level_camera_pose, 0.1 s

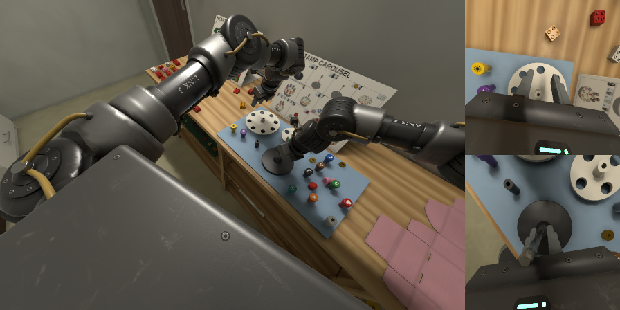R 199 522 355, -12 93 35, 94 0 34, 19. L 120 487 635, -22 93 30, 82 0 57, 36. Camera 597, 0 83 56, 100 0 0
R550631339488593535594500534019 L530622409478593530582500557036

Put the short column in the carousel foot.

R550634339487593536594500534014
